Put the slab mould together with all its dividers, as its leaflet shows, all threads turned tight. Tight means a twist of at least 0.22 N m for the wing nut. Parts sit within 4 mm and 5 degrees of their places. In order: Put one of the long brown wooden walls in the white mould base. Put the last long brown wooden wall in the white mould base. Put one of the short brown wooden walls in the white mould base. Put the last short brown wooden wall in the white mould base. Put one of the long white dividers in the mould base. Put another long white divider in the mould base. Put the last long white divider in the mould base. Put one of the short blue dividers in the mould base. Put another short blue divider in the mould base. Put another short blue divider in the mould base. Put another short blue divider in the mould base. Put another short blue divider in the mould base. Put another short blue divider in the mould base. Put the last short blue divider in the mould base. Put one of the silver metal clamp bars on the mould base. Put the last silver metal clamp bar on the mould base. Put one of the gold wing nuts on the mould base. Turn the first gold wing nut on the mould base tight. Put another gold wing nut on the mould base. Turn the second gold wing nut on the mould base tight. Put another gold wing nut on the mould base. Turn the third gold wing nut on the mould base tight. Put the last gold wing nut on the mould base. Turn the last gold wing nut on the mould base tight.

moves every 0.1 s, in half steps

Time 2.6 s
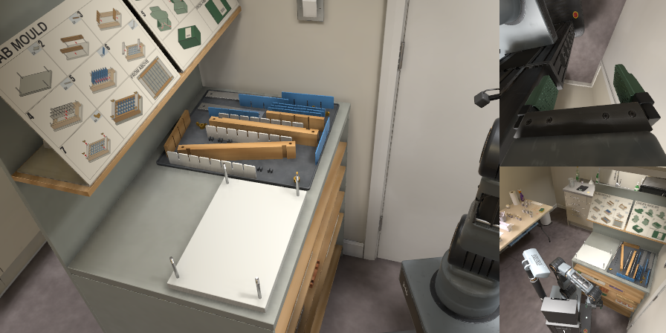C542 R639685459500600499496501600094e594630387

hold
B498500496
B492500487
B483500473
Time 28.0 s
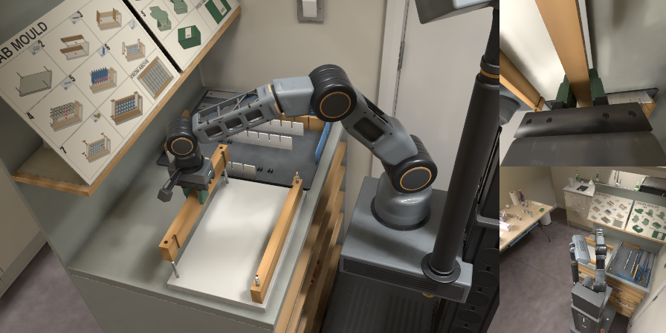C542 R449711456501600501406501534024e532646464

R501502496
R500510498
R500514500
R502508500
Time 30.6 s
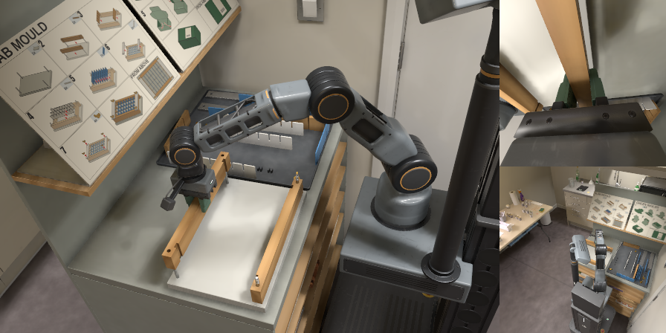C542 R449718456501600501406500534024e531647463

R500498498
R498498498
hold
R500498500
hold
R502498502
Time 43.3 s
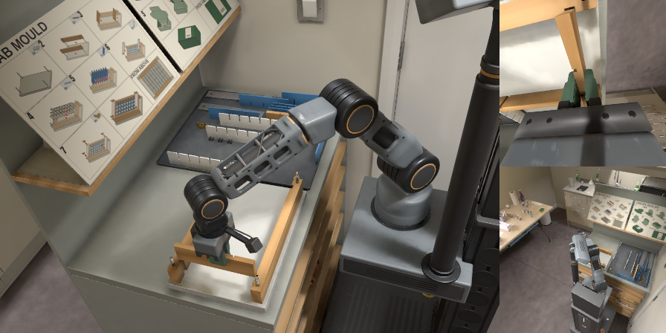C542 R464716411500600501466501406012e538645447

R500500500500498500500
hold
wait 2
R502500502
R502502502
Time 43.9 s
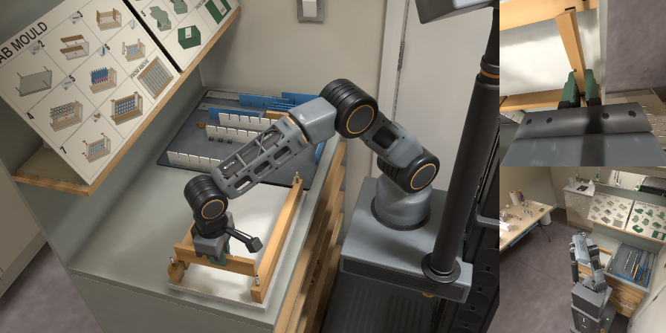C542 R464716411500600501467501406012e538645447

R502504502
R500506500
R500512500
R500516500
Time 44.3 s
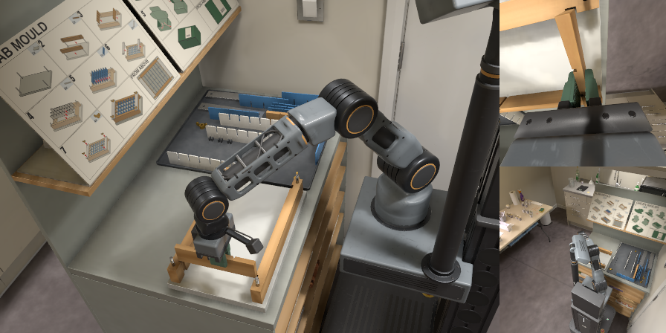C542 R464718411500600501467501406012e538645447

R500512500
hold
hold
hold
hold
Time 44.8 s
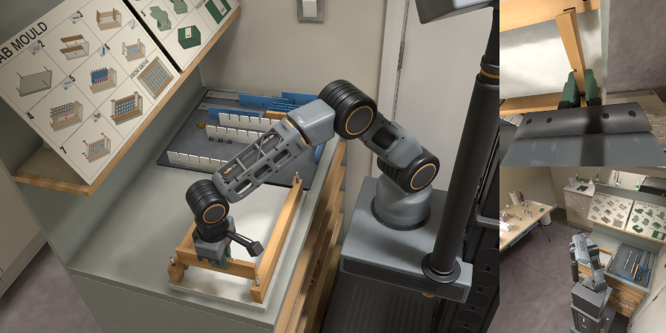C542 R464719411500600501467501406012e538645447

R502506502
R502516502
R500526502
R500532502
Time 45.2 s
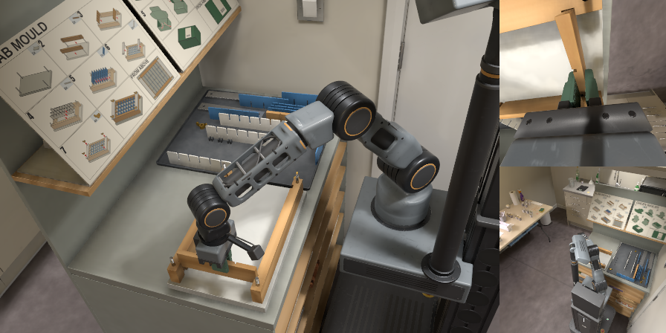C542 R464724412500600501467501406012e537646447

R500536500
R500534500
R500526500
R500516500
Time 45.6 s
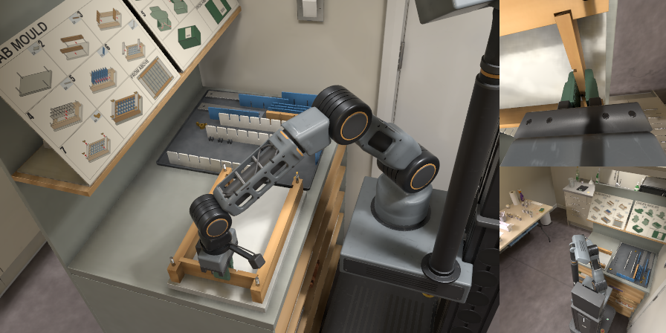C542 R464730412500600501467501406012e535647446

R500508500
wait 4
R500500500
hold
hold
hold
R500500500500500500510
hold
hold
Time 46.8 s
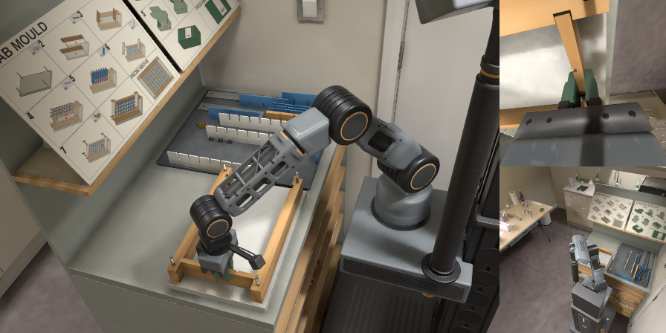C542 R464730412500600501467501406012e535648446

hold
hold
hold
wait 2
R500470500
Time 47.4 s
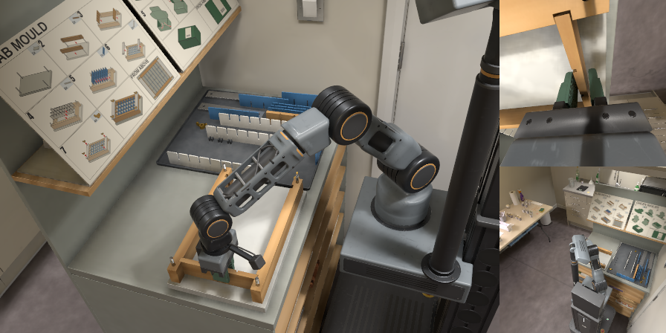C542 R464730412500600501467501406022e535648446

R501442506500504500500
R512434530500518500500
R520444557500534500495
R529468581500548500500
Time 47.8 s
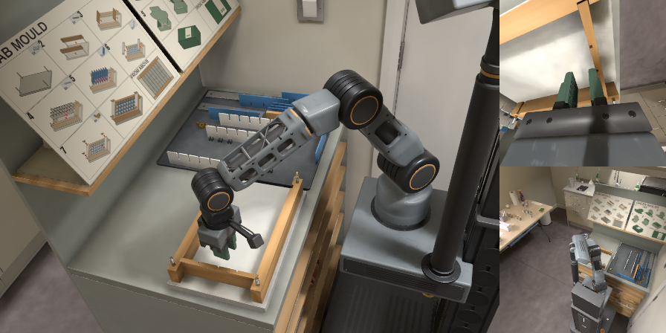C542 R467717420500600501450501414022e541642450

R533494595500558500500
R537506602500560500500
R536506604500562498500
R536506604500562498500
